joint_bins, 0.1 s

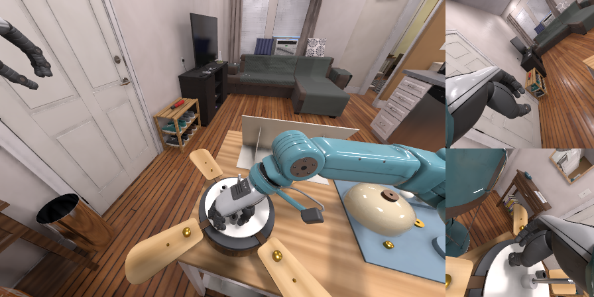R joints 91 37 -81 127 92 -60 -9, 340 -22 180, 0 1 -100, -12 99 1, 27, tips 15 26 124, 21 68 125, 4 68 125. L joints 142 75 -90 109 80 -79 36, 507 388 466, 34 1 -94, -94 -5 -34, 26, tips 15 -26 124, 21 -68 125, 5 -68 125. Torso joints 258. Base. Head 0 39. Camera 174 0 544, 78 0 -63, 0 -100 0

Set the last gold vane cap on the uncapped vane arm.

127 148 132 131 143 123 106 74 128 128 128 128 128 128 128 128 128 128 128 128 128 128 128 128 70 128 128 128 128 128 128 128 128 128 129 128 128 128 128 128
